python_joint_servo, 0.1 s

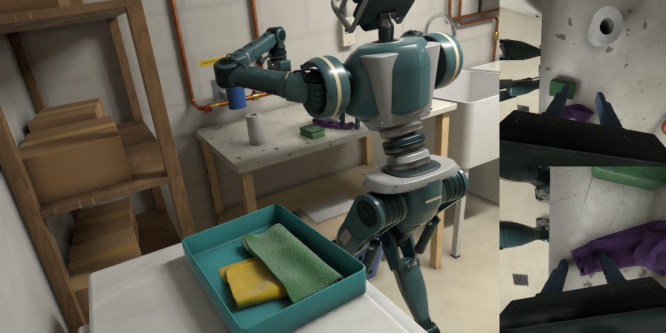R joints 96 33 -104 126 84 -77 -19, 339 -82 894, 6 2 -100, 92 38 6, 57. L joints 104 40 -82 102 104 -103 -26, 437 159 1071, 1 0 -100, 100 0 1, 49. Torso joints 367. Base. Camera -930 816 1390, 87 -31 -38, -38 -91 -14
right.servo_j([1.673, 0.574, -1.823, 2.192, 1.466, -1.339, -0.333])
right.gripper.move(0.057)
left.servo_j([1.807, 0.696, -1.436, 1.780, 1.807, -1.806, -0.450])
left.gripper.move(0.049)
torso.move(0.367)
base.move(0.000, 0.000, 0.000)

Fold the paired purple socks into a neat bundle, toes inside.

right.servo_j([1.665, 0.570, -1.831, 2.189, 1.450, -1.332, -0.330])
left.servo_j([1.807, 0.694, -1.436, 1.776, 1.808, -1.807, -0.452])
